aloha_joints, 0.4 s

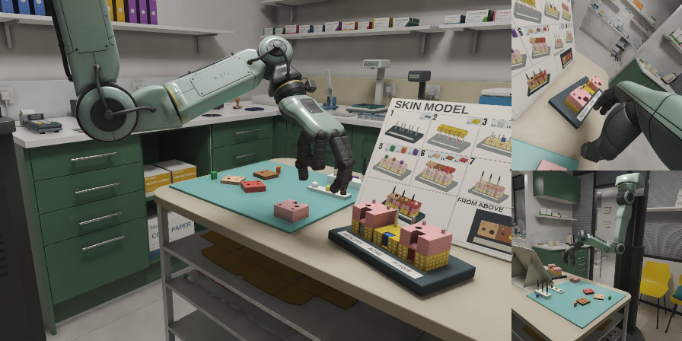R joints 24 0 112 -37 -99 66, 413 -281 128, 0 -2 -100, -18 -98 2, 75, tips 20 9 149, 31 103 150, 8 103 150, -13 49 80. Torso joints 813. Base. Camera -218 -681 347, 71 65 -27, 67 -74 1
[0.426, 0.004, 1.957, -0.649, -1.730, 1.147, 0.65, 0.020, 0.009, 0.149, 0.031, 0.103, 0.150, 0.008, 0.103, 0.150, -0.013, 0.049, 0.080, 0.813, 0.000, 0.000, 0.000]

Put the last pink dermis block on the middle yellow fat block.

[0.216, -0.034, 1.899, -0.657, -1.735, 1.297, 0.65, 0.020, 0.008, 0.149, 0.031, 0.103, 0.150, 0.008, 0.103, 0.150, -0.013, 0.049, 0.080, 0.813, 0.000, 0.000, 0.000]
